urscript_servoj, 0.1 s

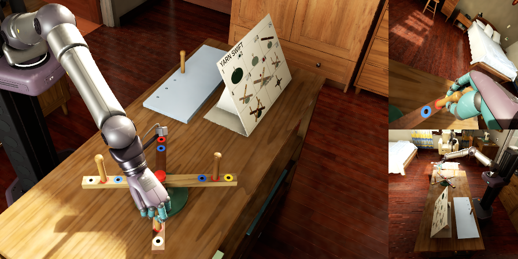R joints 30 63 -10 48 15 33 -9, 691 -410 156, 0 0 -100, 84 -54 0, 10, tips 15 34 124, 24 58 125, 6 59 125, -10 43 56, -22 42 51. Torso joints 697. Camera 929 -912 979, -20 69 -69, 96 29 2
servoj([0.5307, 1.1054, -0.1717, 0.8381, 0.2651, 0.5699, -0.1596])
rq_move(229)
set_thumb([0.015, 0.034, 0.124])
set_index([0.024, 0.058, 0.125])
set_middle([0.006, 0.059, 0.125])
set_ring([-0.010, 0.043, 0.056])
set_little([-0.022, 0.042, 0.051])
set_torso([0.697])

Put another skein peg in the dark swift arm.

servoj([0.5272, 1.1035, -0.1758, 0.8416, 0.2640, 0.5666, -0.1547])
rq_move(255)
set_thumb([0.015, 0.041, 0.122])
set_index([0.023, 0.054, 0.124])
set_middle([0.006, 0.055, 0.123])
set_ring([-0.011, 0.043, 0.055])
set_little([-0.021, 0.041, 0.051])
